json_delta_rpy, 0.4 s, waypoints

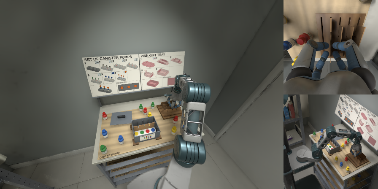R 568 -274 109, 0 0 -100, 72 -69 0, 23, tips 0 -21 158, 21 0 158, 0 22 158, -22 0 158. Base. Camera 24 144 704, 78 -18 -60, -22 -97 0

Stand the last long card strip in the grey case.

{"arm": {"position": {"x": 0.1, "y": -0.1, "z": -29.3}, "rotation": {"roll": 0.0, "pitch": 0.0, "yaw": -0.5}, "grip": 0.14, "thumb": {"thumb_x": 0.0, "thumb_y": 0.1, "thumb_z": 0.0}, "index": {"index_x": -0.1, "index_y": 0.0, "index_z": 0.0}, "middle": {"middle_x": 0.0, "middle_y": -0.1, "middle_z": 0.0}, "ring": {"ring_x": 0.1, "ring_y": 0.0, "ring_z": 0.0}}}
